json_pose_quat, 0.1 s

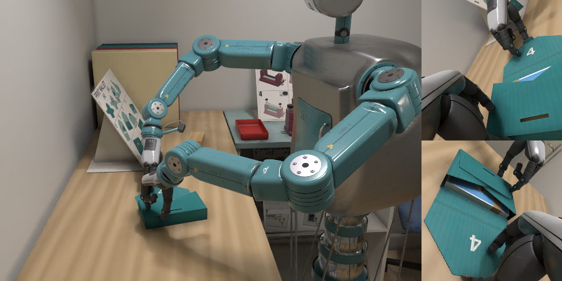R 552 -173 16, -1 -2 -100, 36 93 -2, 28, tips 15 17 125, 15 76 125, 7 44 74. L 574 37 43, 7 -11 -99, -54 83 -12, 27, tips 15 -18 125, 15 -77 125, 6 -43 74. Base. Camera 685 1042 590, -23 -91 -34, -97 25 0
{"right": {"position": [0.552, -0.173, 0.016], "rotation": [0.001, -0.185, -0.983, 0.010], "gripper": 0.028, "thumb": [0.015, 0.017, 0.125], "index": [0.015, 0.076, 0.125], "middle": [0.007, 0.044, 0.074]}, "left": {"position": [0.574, 0.037, 0.043], "rotation": [0.017, -0.281, 0.958, -0.060], "gripper": 0.027, "thumb": [0.015, -0.018, 0.125], "index": [0.015, -0.077, 0.125], "middle": [0.006, -0.043, 0.074]}, "base": [0.000, 0.000, 0.000]}

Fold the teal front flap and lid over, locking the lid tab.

{"right": {"position": [0.552, -0.173, 0.013], "rotation": [0.002, -0.186, -0.982, 0.012], "gripper": 0.026, "thumb": [0.016, 0.019, 0.124], "index": [0.014, 0.078, 0.125]}, "left": {"position": [0.574, 0.038, 0.038], "rotation": [0.034, -0.284, 0.952, -0.113], "index": [0.015, -0.076, 0.126], "middle": [0.006, -0.044, 0.074]}}
